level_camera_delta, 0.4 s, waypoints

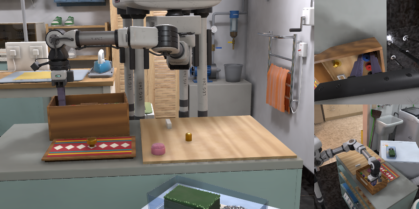R -337 300 1315, 0 100 1, -14 -1 99, 20. Base. Camera 390, 0 23 97, 100 2 0

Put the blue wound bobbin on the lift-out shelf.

R500506500500499500515 B500500500
